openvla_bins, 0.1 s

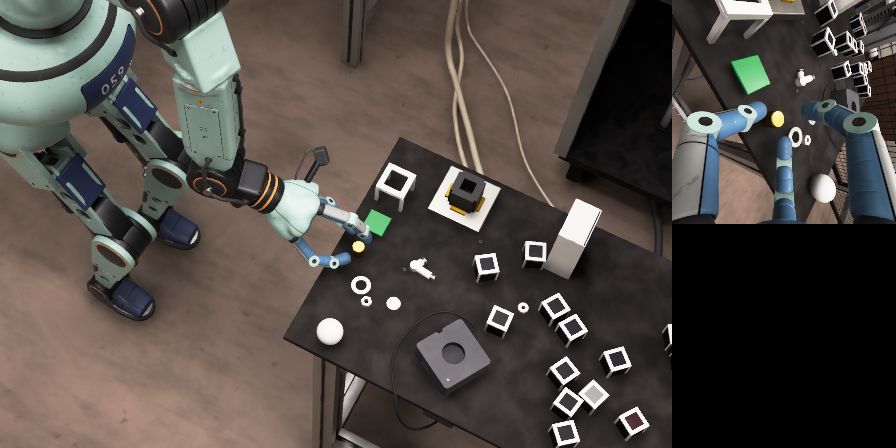R 24 25 1722, 78 43 45, 7 65 -76, 41, tips 0 -28 147, 24 14 146, -24 14 146. Base. Camera 1594, 2 -45 -90

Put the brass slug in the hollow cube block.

129 129 129 128 128 128 55 128 130 126 125 126 126 131 126 126 128 128 128
